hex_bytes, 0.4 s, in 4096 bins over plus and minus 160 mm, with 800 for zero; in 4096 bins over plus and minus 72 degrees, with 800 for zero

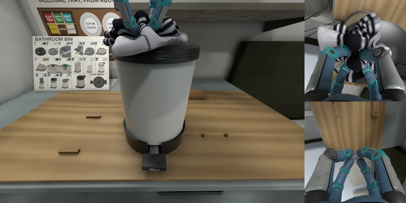R 267 -115 258, -1 98 20, 77 -12 63, 13, tips 0 -13 123, 13 0 123, 0 13 123, -13 0 123. L -17 -7 215, 0 100 1, -86 -1 51, 8, tips 0 11 121, 13 0 120, 0 -11 121, -15 0 121. Base. Head 0 32. Camera 272, 0 52 85, 100 0 0

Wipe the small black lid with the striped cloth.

800800800800800800E56800800800800800800800800800800800800608672805800800800FFF800800800800800800800800800800800800800800800800800
